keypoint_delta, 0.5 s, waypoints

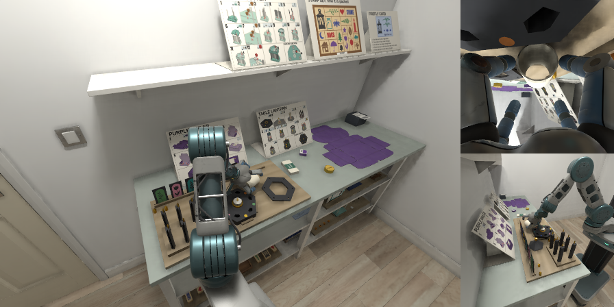R 102 670 720, 52 66 55, -19 -53 82, 96, tips 0 -57 157, 58 0 157, 0 58 157, -57 0 157. Base. Camera 751, 0 58 81, 100 0 0

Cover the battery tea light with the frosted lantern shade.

R502503502498495508501505493t500503500i497500500m500497500r504500500 B500500500
